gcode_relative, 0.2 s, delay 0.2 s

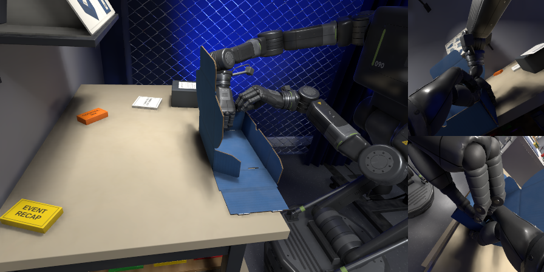R 540 -110 817, 1 -17 -99, -3 99 -17, 6, tips 16 37 124, 21 58 123, 4 58 124, -12 58 121, -28 60 109. L 491 -110 886, 76 -8 -65, -65 5 -76, 0, tips 17 -47 121, 21 -58 126, 4 -58 126, -13 -58 122, -27 -60 109. Base. Camera 780 648 1234, -19 -84 -50, -98 18 8

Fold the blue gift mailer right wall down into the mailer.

T1 G91 G1 X0.0 Y0.0 Z0.0 A0.0 B0.0 C0.0 S4.8
T1 M100 (thumb) -0.1 -3.0 0.5
T1 M100 (index) 0.0 1.0 0.2
T1 M100 (middle) 0.0 1.1 0.3
T1 M100 (ring) 0.0 0.9 1.0
T2 G91 G1 X-0.3 Y0.3 Z-0.9 A0.0 B0.0 C0.0 S41.3
